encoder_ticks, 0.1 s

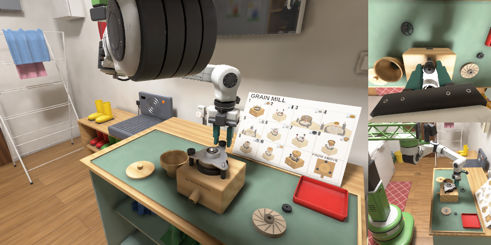R joints -69 83 103 110 -78 -79 127, 738 95 172, 0 0 -100, 19 -98 0, 35. Torso joints 428. Camera 149 -194 516, 73 57 -38, 61 -79 -3
1257,2993,3225,3297,1163,1152,3493,35,428

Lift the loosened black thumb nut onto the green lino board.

1258,3000,3231,3297,1159,1159,3639,18,428
